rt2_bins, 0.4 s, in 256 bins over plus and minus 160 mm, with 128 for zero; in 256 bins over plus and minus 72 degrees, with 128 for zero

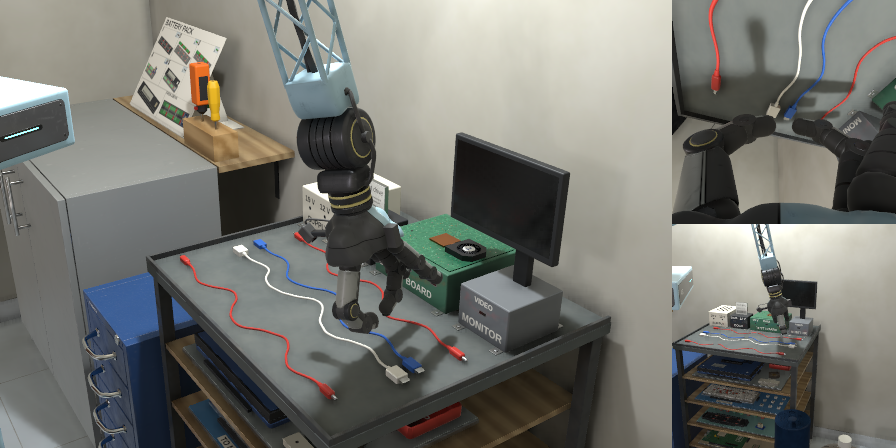R 561 412 80, 23 6 -97, 7 99 7, 19, tips 0 -22 158, 30 124 157, 0 20 160, -30 122 160. Base. Camera 1010 -476 676, -46 79 -41, 86 51 0

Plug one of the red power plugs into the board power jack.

0 141 127 119 128 127 120 223 128 128 128 128 128 128 128 128 128 128 128 128 128 128 128
